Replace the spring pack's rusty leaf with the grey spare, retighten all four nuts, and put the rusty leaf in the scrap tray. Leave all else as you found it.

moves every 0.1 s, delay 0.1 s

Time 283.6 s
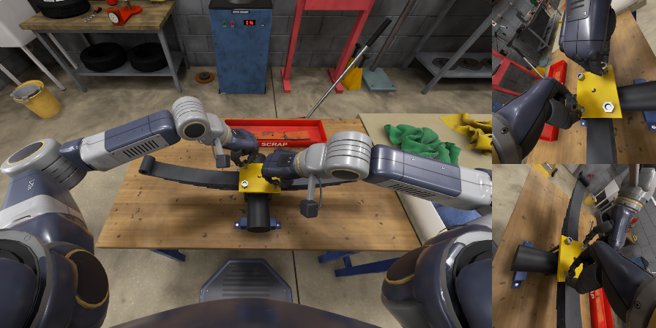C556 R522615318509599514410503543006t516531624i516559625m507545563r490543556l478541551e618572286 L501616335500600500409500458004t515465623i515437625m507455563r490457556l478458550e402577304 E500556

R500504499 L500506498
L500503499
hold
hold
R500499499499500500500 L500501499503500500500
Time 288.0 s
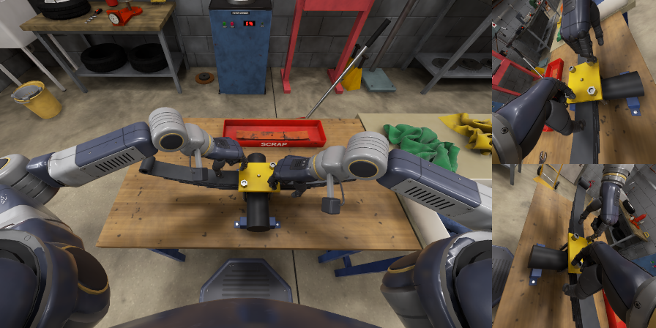C556 R527617314500600499409500542029t515514625i518573625m506543574r490541566l478539560e622576275 L490617331501600500409501459030t515486624i516424625m506456574r490460566l479461560e393577296 E500556

R520501512i497508500 L517501510i498498500
R519501495i498498500 L519501497
R511500482i498495500 L515499484i499497500
R497499479i500492500e502498494 L502498478i500498500e497498498
R485499482i502491500e498498510 L491499479
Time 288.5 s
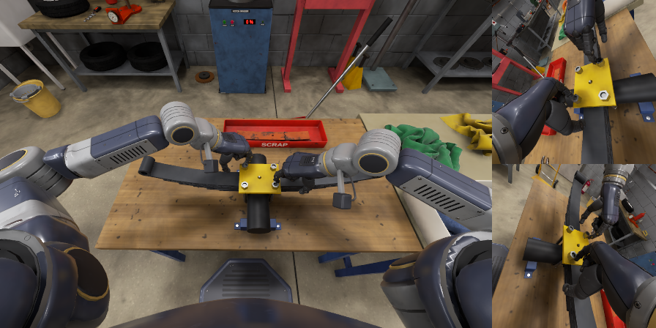C557 R534617314500600500410500544035t515514624i513584625m506543574r490541566l478539560e624575264 L495617331500600500409500458033t515485624i513418625m506456574r490460566l479461560e396576298 E500556

R478499493i502498500e494500523 L481500490i502505500
R479500508 L478501503i502509500
R490501518i500506501 L486502516i501510500
R504501521i499509501 L497502523i499506500
R516501516i498510501 L510501515i498500500
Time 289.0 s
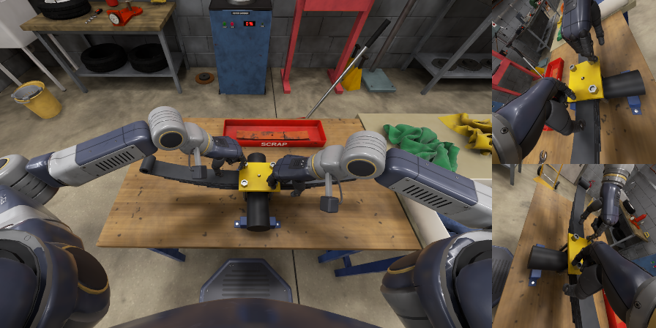C556 R528617315500600499409500542030t515514625i518575625m506543574r490541566l478539560e623576275 L490617332501600500409501459029t515486624i517426625m506456574r490460566l479461560e394577297 E500556

R522501506i496503500 L519501505i498497500
R516500489i498497500 L518500492i499496500
R505499479i499494500 L510498480i500495501
R491499480i501493500 L498498477i501497501e495499495
R481499486i502495500e496499516 L486500482e488498488
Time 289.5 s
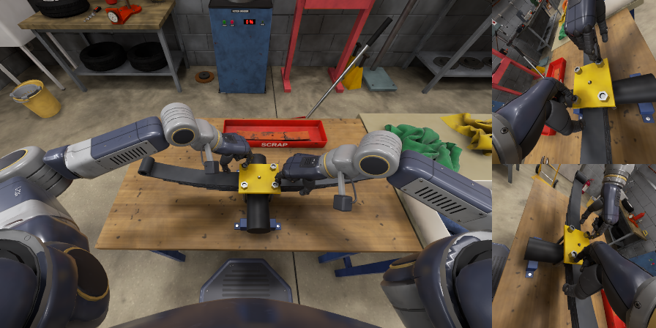C557 R534618314500600500410500544035t515514624i513583625m506543574r490541566l478539560e624576264 L495617331500600500409500458033t515485624i513418625m506456574r490460566l479461560e396577298 E500556

R479499500e493498526 L479501496i501505500
R483500513i501504500e493499526 L480501509i501508499
R496501520i500507501 L490501519i499507499
R509501520i499509501 L502501522i498502499
R519500512i498507500 L514501511i498498500
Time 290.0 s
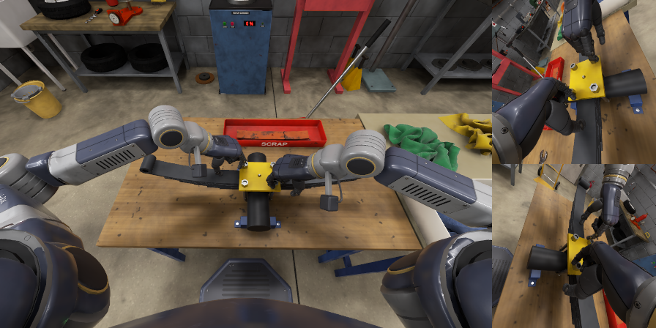C556 R528617316500600499409500542033t515514625i518581626m506543574r490541566l478539560e623575274 L490617333501600500409501459029t515486624i516426625m506456574r490460566l479461560e395576298 E500556

R521500497i498498500 L520500499i498496500
R512499485i498495500 L515498487i499497500
R500499479i499492500 L505498479i500496500
R487499483i501492500 L493499479
R477499489i502494500 L482500487e487498486
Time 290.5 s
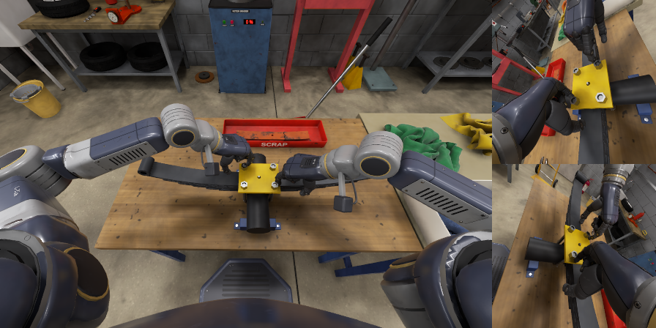C556 R533617313500600501410500544032t515514624i513579625m506543574r490541566l478539560e623576265 L495617329500600500409500458034t515485624i514416625m506456574r490460566l479461560e395577297 E500556

R479499504 L479500500i502507501
R486500515i501506500 L482500513i501510501
R494501515i500509500 L494501521i499508500
R498501512i498516501 L506501521
Ri497521502e500497503 L515501509i498497500
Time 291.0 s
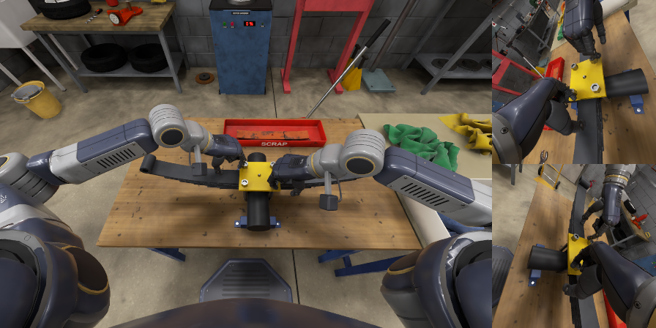C556 R527617315500600499409501542025t515514625i518563623m506543574r490541566l478539560e622576276 L491617334500600500409500459028t515486624i517429625m506456574r490460566l479461560e395576299 E500556

Ri497525503 L518501499i498492501
Ri496529502 L514501495i498484502
Ri495532502 Li498477503
Ri493528499 Li498473502
Ri498498500 Li498469502
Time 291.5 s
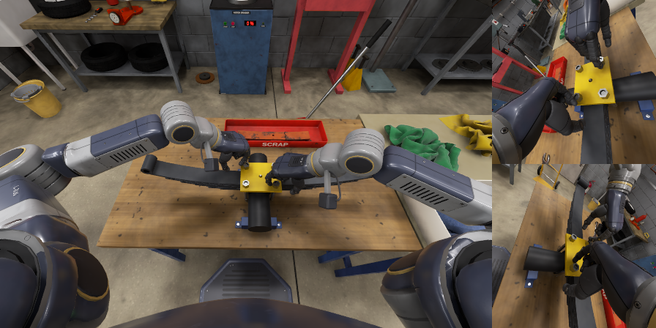C556 R528618316500600500409501542039t515514625i514591625m506543574r490541566l478539560e623576275 L495617334500600500409500458022t515485624i516440623m506456574r490460566l479461560e398576300 E500556

Ri501487501 Li498465501
Ri502485501 Li499461501
R503499498i502492500 Li499459500
R506499498i501497500 Li500456499
R507500498 Li500455498
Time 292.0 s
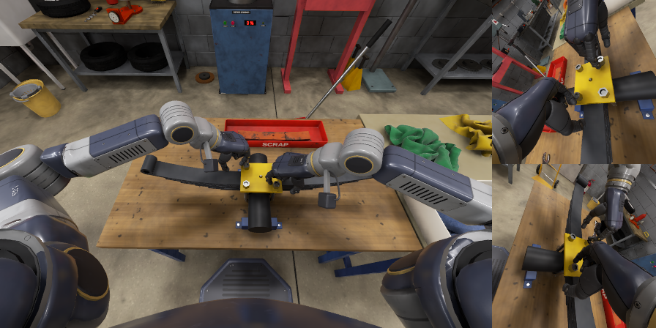C556 R528617316501600500410500543033t515514625i515580625m506543574r490541566l478539560e624576274 L495617334500600500410500457025t515485624i515435623m506456574r490460566l479461560e398575300 E500556

Li501457496
Ri500496500 Li501504501
Li500524504
Ri500490500 Li500526504
Ri501489500 Li500516501
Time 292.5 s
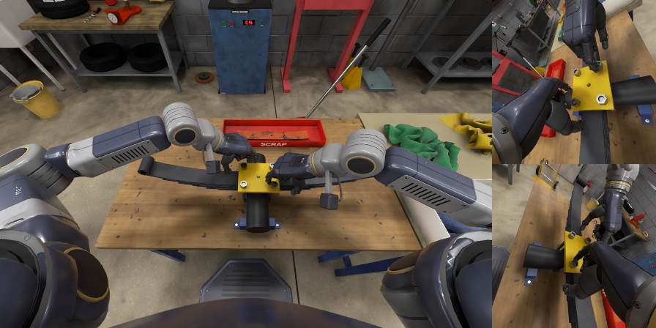C556 R528617315500600500410500543036t515514625i514585626m506543574r490541566l478539560e622576274 L496618333500600500409500459037t515486624i515410625m506456574r490460566l479461560e398576300 E500556

Ri501489499
Li500504500
Ri501489499
R500499499 L501499499i500504500
R497497501i501488499 L505497500
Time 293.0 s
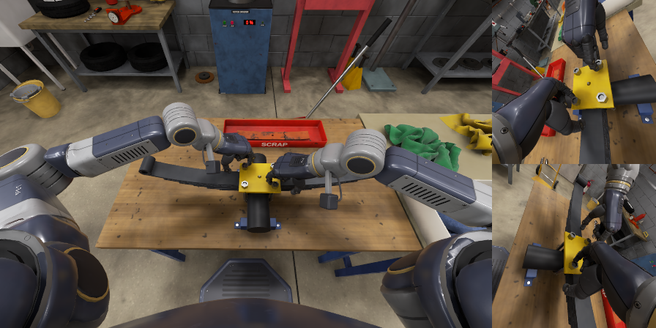C556 R528617315500600500410500543034t515514625i515583625m506543574r490541566l478539560e622576274 L496618333500600500409500459033t515485624i515418626m506456574r490460566l479461560e398576300 E500556

R494494502i501488499 L508493501i500504499
R496488501i501490499 L506488500
R504484498 L498485499i500499500
R521488494i500502500 L478488494
R533493491i499507501 L465493491e473498473
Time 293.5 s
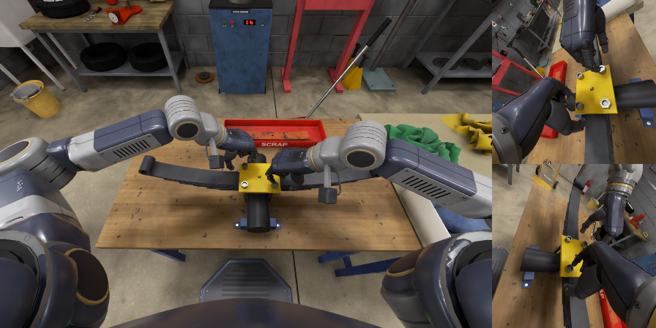C556 R528612316500600500410500543028t515514625i516571624m506543574r490541566l478539560e623573272 L496612333500600500409500459031t515485624i515422625m506456574r490460566l479461560e396574300 E500556

R524496492i499508501 L475497493
R509498497 L490498497
L498500500
R500501501
hold
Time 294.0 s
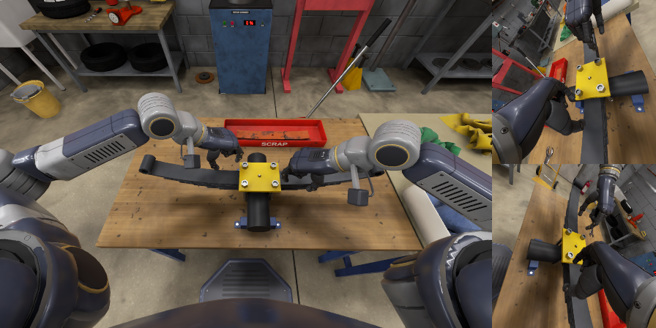C556 R537611314500600500410500543032t515514625i515579625m506543574r490541566l478539560e625573264 L487611331500600500409500459032t515485624i515421625m506456574r490460566l479461560e391573295 E500556

hold
hold
hold
R499500500
R497500501
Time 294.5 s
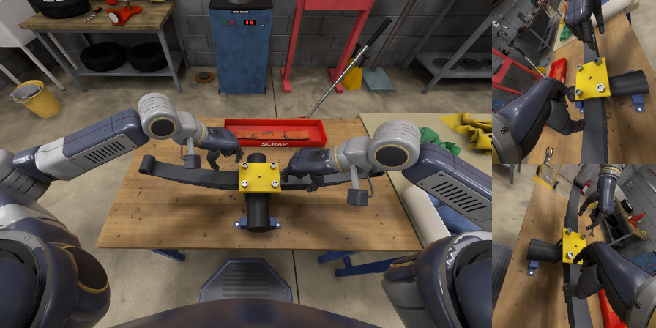C556 R537611314500600500410500543032t515514625i515579625m506543574r490541566l478539560e625573265 L488611331500600500409500459032t515485624i515421625m506456574r490460566l479461560e391573295 E500556

R496500501
hold
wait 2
Lt500501500i500499500
Lt499506501i499493501
Lt499515501i499484501
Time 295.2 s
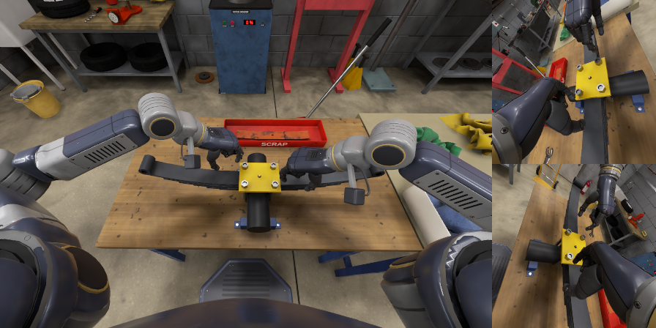C556 R536611315500600500410500543032t515514625i515579625m506543574r490541566l478539560e625573266 L488611331500600500409500459032t515486624i515420625m506456574r490460566l479461560e391573295 E500556

Lt500522499i500481499
Lt501521498i501481497
hold
hold
hold
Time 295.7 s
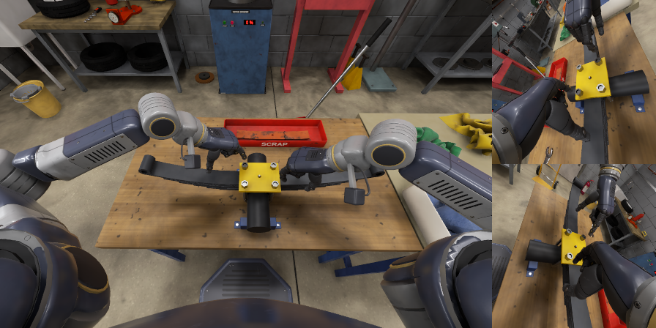C556 R536611315500600500410500543032t515514625i515579625m506543574r490541566l478539560e625573266 L488611331500600500409500459071t515512623i515395624m506456574r490460566l479461560e391573295 E500556

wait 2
Ri500501500
Rt500496501i501506501m500500507
Rt500487501i504513501m499507526
Rt500479500i507522500m499533546
Rt501479498i506520498m500556543
Rt501486497i503510498m501551524
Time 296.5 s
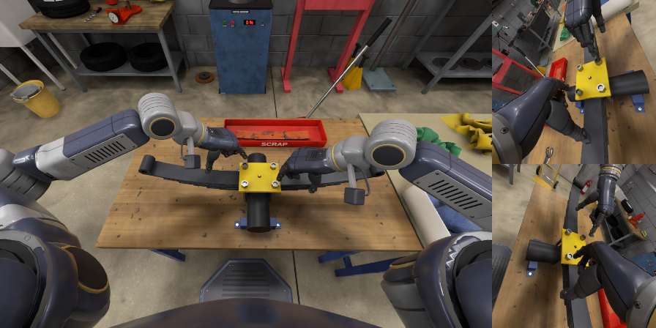C556 R536611315500600500410500543077t515494625i521601626m506571620r490541566l478539560e625573266 L488611331500600500409500459072t516512623i515394624m506456574r490460566l479461560e391573295 E500556

Ri503505498m501534505
Rt500497499m501515499
hold
Rm500503500
R500499499t500508502i500499500m500496501 L499499501t499492502i499508502
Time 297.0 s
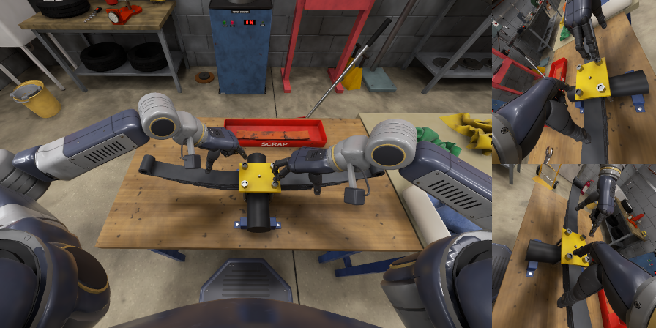C556 R536611315500600500410500543096t515487623i523602626m507606625r490541566l478539560e625573266 L488611331500600500409500459072t516512623i515394624m506456574r490460566l479461560e391573295 E500556

R503496502500499500500t500517502i500491500m500487501 L491500511501496500500t499484501i499516500
R505492506500498500500t500516501m500488500e501494502 L481502523501492500500t500485500i500516498
R506491508500497500500t500511500m500489500e501493503 L474507531500490499500t500489496i500512493
R506491509500497500500t500509500i500493499m500489500 L470513536500489499500t500492491i501513483
R508491511500497500500t500512500i500490500m500488500 L469517537501489499500t501489484i501511486
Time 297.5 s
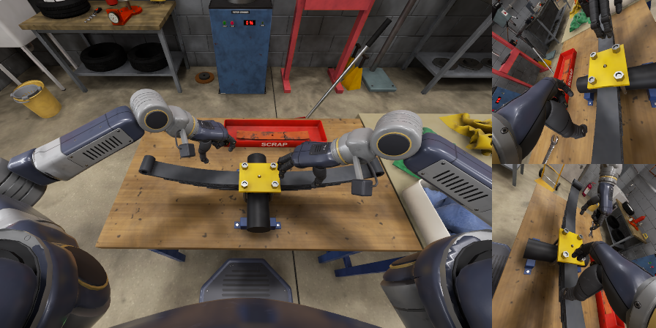C556 R538608318500600500408500539070t515506625i523591626m506590626r490541566l478539560e625571267 L477614345501600500416501446042t515493621i515417617m506456574r490460566l479461560e389575291 E500556

R509492512500496500500t500512500i500489500m500488500 L470517537501489499500t501491486i502510490e498509493
R510494513500496500500i500489500m500489500 L470517537501488500500t501488490i501508497e500506497
R511494514500495500500t500502500i500496500m500494500 L471517537502488500500t499496498i500500499e502506500
R512494514501495500500t500502500i500495500m500496500 L471517537502489499500t500496499i500502499m500501499r500500498l500500498e503506501
R511494515501495500500i500498499m500498499l501500499 L471517537501489499500t500497499i500503500m500501500r499500500l500501500
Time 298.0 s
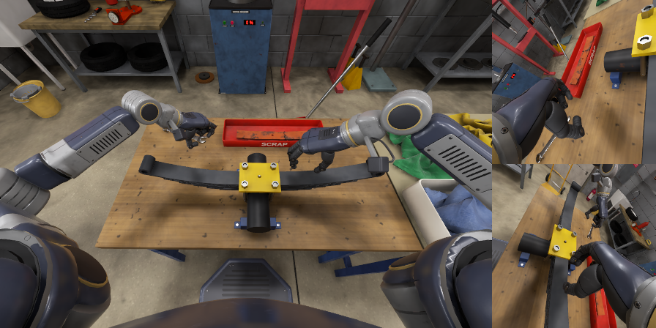C556 R544604326500600500405500531046t515517625i523578626m506576626r490541566l478539560e625571269 L461624366503600502430503429024t516481607i516426607m506456574r490460566l479461560e389579289 E500556

R511495515500495500500i500497500m500499500l501500500 L471517536501488500500r499500500
R511495515500496500500 L470517537502488500500t500497500r500500501l500500501
R511496514500496500500 L470518537502488500500t501497500
R511497513500496500500 L471518536502489499500t500499500i500502500l500500499e512504513
R510498511500496500500 L472517537502489499500i500500501l501500500
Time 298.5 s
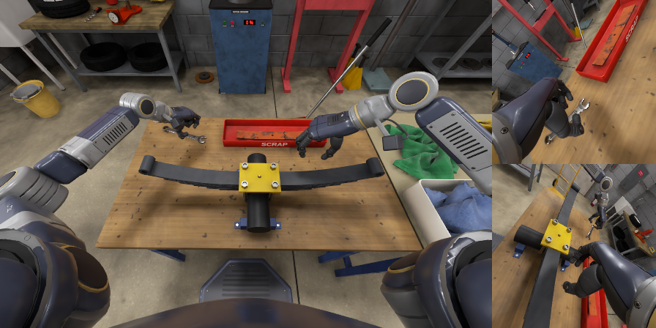C556 R550602335499600500403499523042t515518625i523575626m506575626r490541566l479539560e623571274 L444635387503600504447505415017t517476606i517431607m506457574r490460566l479461560e395583293 E500556

R508501509500496499500 L471518536502489500500t500499500i500499500
R507503509500497499500 L475520531501490500500t500499500i500499500
R507502509500498500500 L481520524501492500500
R504501505e499498504 L489513514501495500500
R502500501500499500500 L496504505
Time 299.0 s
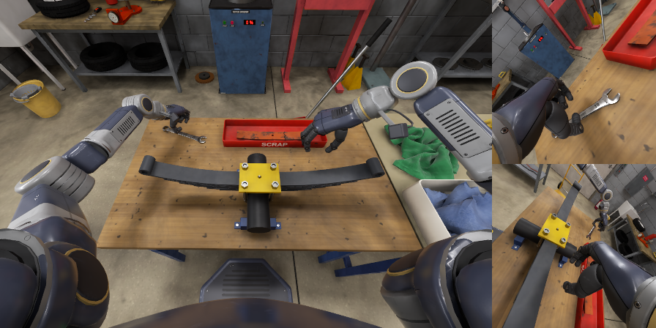C556 R554603340500600499402500518042t515518625i523575626m506575626r490541566l479539560e622570276 L432645402503600506462506408016t517475606i517430608m506457574r490460566l479461560e403586300 E500556

hold
hold
hold
L500500499
L500501499
L500512498500498500500
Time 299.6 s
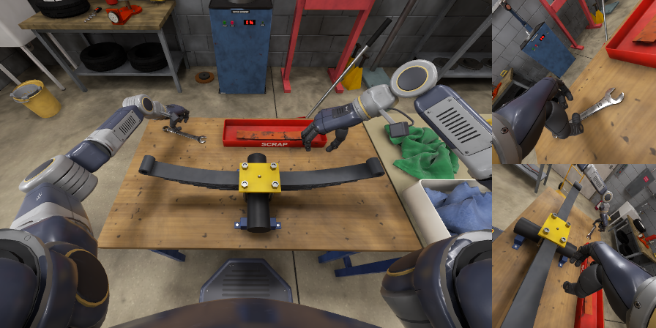C556 R554603340500600499402500517042t515518625i523575626m506575626r490541566l479539560e622570277 L432645403503600506462507408016t517475606i517430608m506457574r490460566l479461560e404586301 E500556

L500525498501496500500
L500529498501496500500e509511502
L500525498500497500500e509507503
L500518499
L500512499
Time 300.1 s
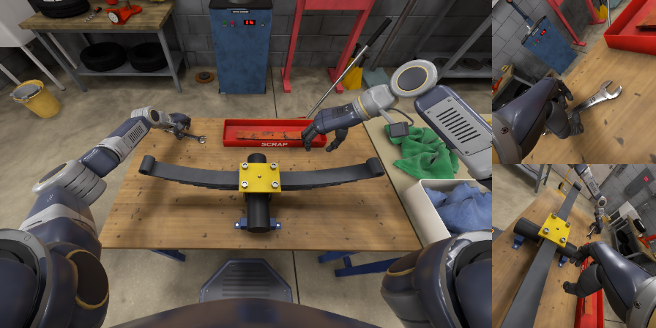C556 R554603340500600499402500517042t515518625i523575626m506575626r490541566l479539560e622570277 L432658403503600506467507406016t517475606i517430608m506457574r490460566l479461560e407591301 E500556

hold
L500500498
hold
hold
hold
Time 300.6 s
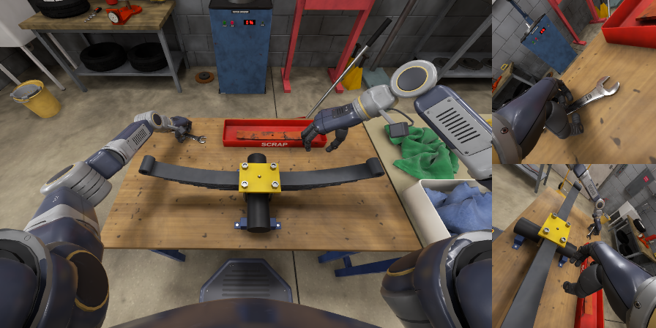C556 R554603340500600499402500517042t515518625i523575626m506575626r490541566l479539560e622570277 L432660403503600507467507406016t517475606i517430608m506457574r490460566l479461560e408592301 E500556

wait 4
Lt501495500i501505500
hold
Li501505500
Li500505500
Lt500499500i500505500
Lt500499500i500505500
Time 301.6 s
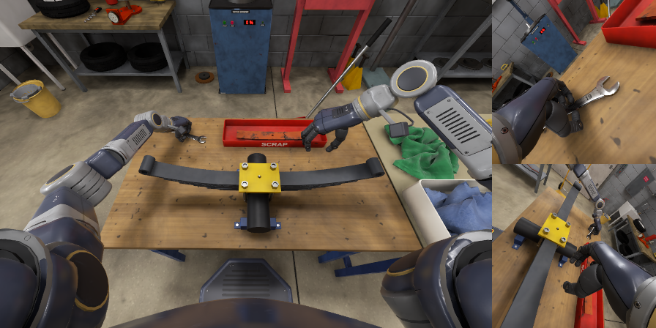C556 R554603340500600499402500517042t515518625i523575626m506575626r490541566l479539560e622570277 L432660403503600507467507406008t517470606i518437608m506457574r490460566l479461560e408592301 E500556

Lt500497500i500500499
Lt500499500i500501500
Lt500498498i500504498m500499500r500500499l500500499
Li501505498m500500498r500500497l500500498
Lt501497499i501506498m500500497l500500497
Lm500500497r500500497
R498498499 L500498498t500496499i501506498m500500497r500500497l500500498
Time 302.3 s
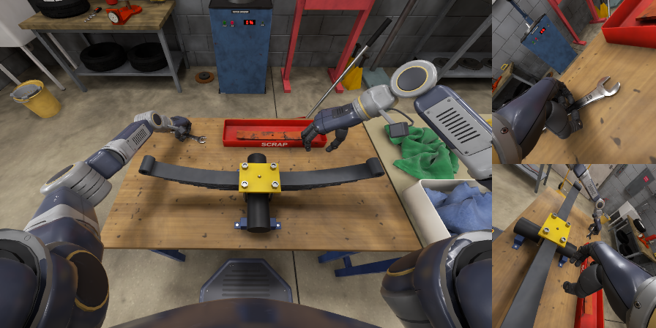C556 R554603340500600499402500517042t515518625i523575626m506575626r490541566l479539560e622570277 L432660403503600507467507406006t518469606i518439608m506457571r490460563l479461557e408592301 E500556

R495495500 L500495498t500495498i501506497m500500497l500499498
R493493501 L501491498t500494497i501508496m500500497r500499497l500499498
R493492501501501500500 L502486496500501500500t500492496i501509496m500500497l501499498
R493491501 L504481493500503500500
R493491501 L507477490500505500500t500491495i502510495m500499498r500499498l500499498
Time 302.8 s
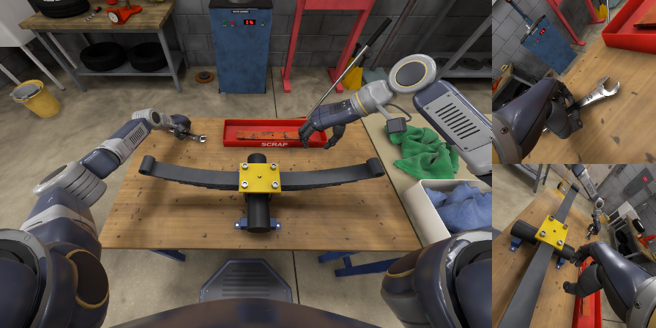C556 R551599341500600500402500518042t515518625i523575626m506575626r490541566l479539560e622568279 L433655401502600506465507407006t518469607i518439609m506457567r490459560l479460554e405590299 E500556

R491494502 L511475485500507500500
R488498503500501500500 L513475480499509501500m500499498r500499498l500500498e486491493
R486500504 L516474476499511501500m500499498r499499498l500499498e485490491
R485501504500501500500 L519471472499512500500e485491490
R485502504 L521469469499514500500e487491491
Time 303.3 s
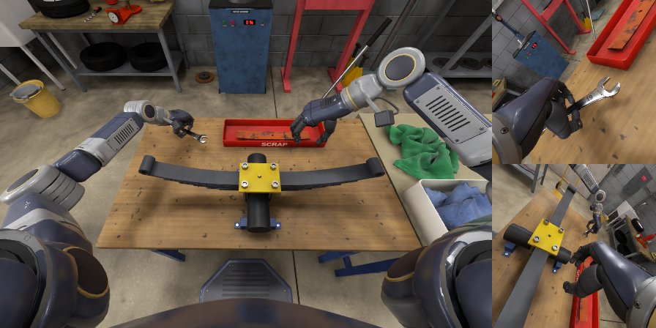C556 R544598343500600500402500519042t515518625i523575626m506575626r490541566l479539560e619567285 L441641390502600505449506414007t518469607i518439609m506455564r490458557l478458551e396585293 E500556

R485502504500501500500 L523468467498515500500m500500499r500499499e489490492
R486501504 L524468466498516500500e490490493
R486502504500501500500 L524470465499517500500e492490496
R485502504 L525471465499517501500
R485502504501501500500 L525472464499517501500
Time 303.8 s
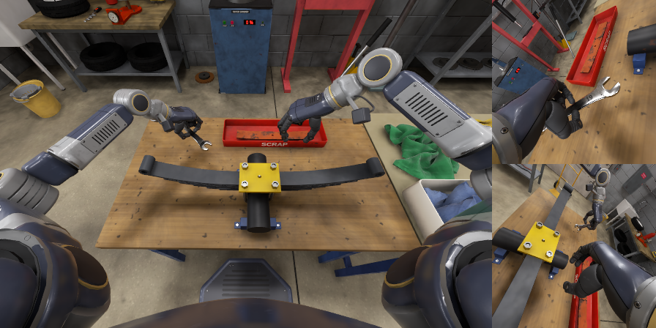C556 R536599346500600499402500521042t515518625i523575626m506575626r490541566l479539560e615566291 L454624371502600503425503434007t518469607i518439609m506455563r490457556l478458551e390580289 E500556

R485502504e493498510 L525474463499517501500
R485502504500501500500e493495511 L525477462498518501500
R486502504 L524482463498518501500e499493503
R486502504500501500500 L524488463499518500500e500496502
R485502504 L523493464499518501500e502497504
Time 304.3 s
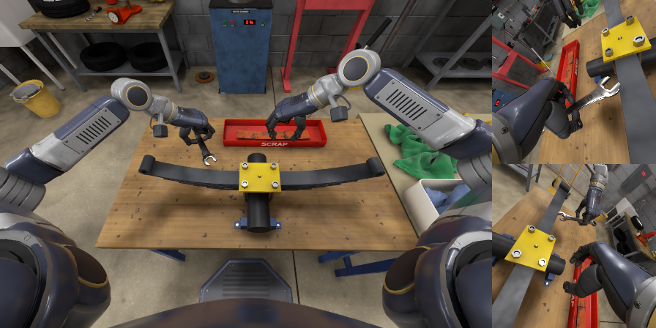C556 R529601349500600499403500523042t515518625i523575626m506575626r490541566l479539560e612564296 L466614353500600501409500459007t518469607i518439609m506455563r490457556l478458551e389577289 E500556

R485502504501501500500 L521497464499517501500e503501504
R486502504 L519500466499516501500e503502504
R486502504500501501500 L517503469499515501500e503502504
R486502504500502501500 L515506473500513501500
R487502503 L513510478500511500500
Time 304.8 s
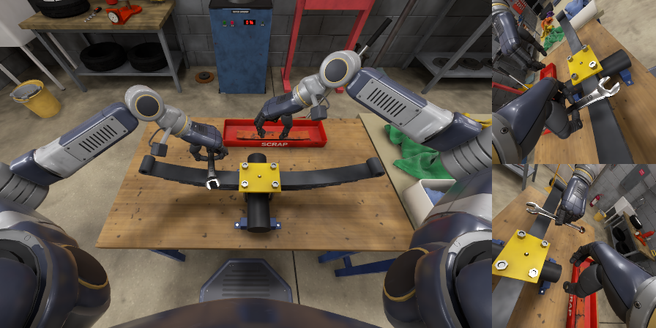C556 R520602352500600500403500525042t515518625i523575626m506575626r490541566l479539560e606564302 L477615334498600500400498491007t518469607i518439609m506455563r490457556l478458551e390577290 E500556

R488502503 L510514482500509500500
R488502503 L506516488500505500500
R488502503500501500500 L503514493500503500500
R488502502 L501510497
R491501502 L501507499
